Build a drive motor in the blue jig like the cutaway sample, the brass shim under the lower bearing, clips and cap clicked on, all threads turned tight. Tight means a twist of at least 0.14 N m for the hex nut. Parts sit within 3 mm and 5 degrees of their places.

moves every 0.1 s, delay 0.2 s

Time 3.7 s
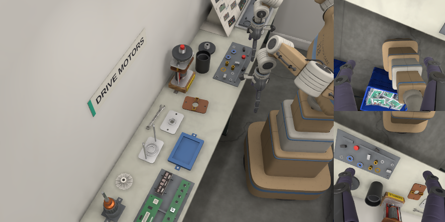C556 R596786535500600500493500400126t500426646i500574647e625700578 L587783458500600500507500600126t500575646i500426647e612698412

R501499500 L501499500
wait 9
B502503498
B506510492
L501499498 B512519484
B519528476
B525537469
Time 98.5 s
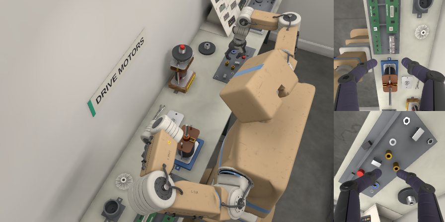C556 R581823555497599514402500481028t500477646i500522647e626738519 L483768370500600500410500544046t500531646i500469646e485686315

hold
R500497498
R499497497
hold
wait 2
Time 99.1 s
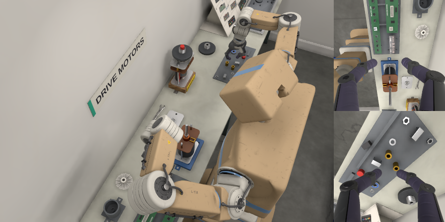C556 R581823555497599514402500481028t500477646i500522647e626738519 L483768370500600500410500544046t500531646i500469646e485686315

B500496500
B500484500
B501469500
B501459500
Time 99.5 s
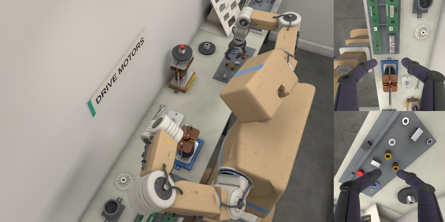C556 R582822556498599514402500481028t500477646i500522647e627738521 L484768371500600500410500544046t500531646i500469646e486686317

B501460499
B501470499
hold
hold
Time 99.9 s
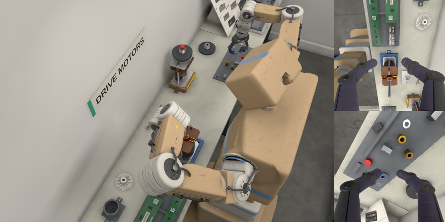C556 R589824571497599513402500481028t500477646i500522647e634738535 L491768386500600500410500544046t500531646i500469646e492686331

hold
hold
hold
hold
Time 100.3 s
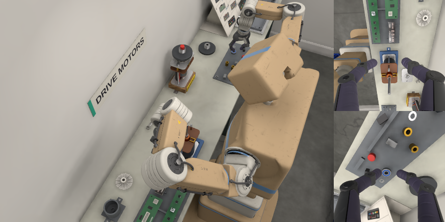C556 R588822570497599514402500481028t500477646i500522647e634738536 L490768385500600501410500544046t500531646i500469646e492686331

hold
hold
hold
hold
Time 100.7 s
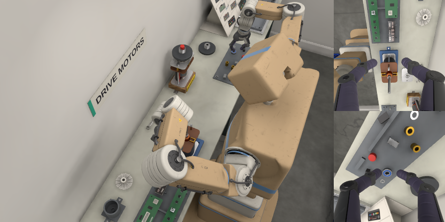C556 R589823571497599514402500481028t500477646i500522647e634738536 L491768387500600500410500544046t500531646i500469646e492686332

R502499500
R507501506
R513504514
R519510522
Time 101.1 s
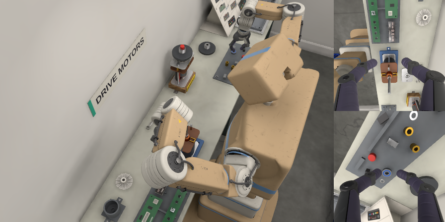C556 R589823572497599514402500481028t500477646i500522647e634738536 L491768387500600500410500544046t500531646i500469646e492686332

R522514527
R522515529
R521514526
R516510519
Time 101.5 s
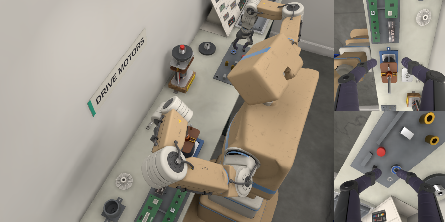C556 R597828582497599513402500481028t500477646i500522647e632738536 L491768387500600500410500544046t500531646i500469646e492686332

R511506512
R505502506
R502500501
hold
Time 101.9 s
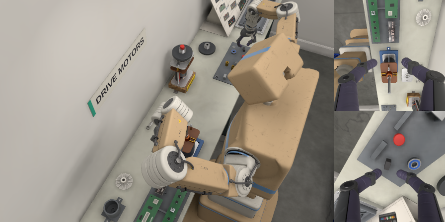C556 R603833590497599513402500481028t500477646i500522647e628738537 L491768387500600500410500544046t500531646i500469646e492686332

R501498498
hold
hold
R501506497500498500500
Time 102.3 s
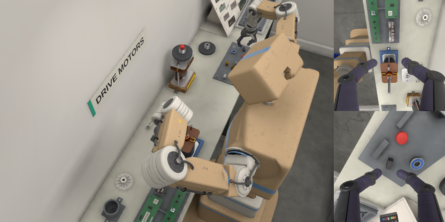C556 R603833590497599514402500481028t500477646i500522647e628739537 L491768387500600500410500544046t500531646i500469646e492686332

R501514496500496500500
R501516496500496500500
R501512497
R501506498e496506501
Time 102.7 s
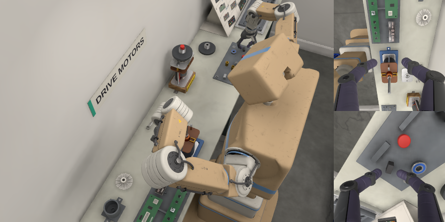C556 R603838589497599513403500477028t500477646i500522647e627740538 L491768387500600500410500544046t500531646i500469646e492686332

hold
hold
hold
hold
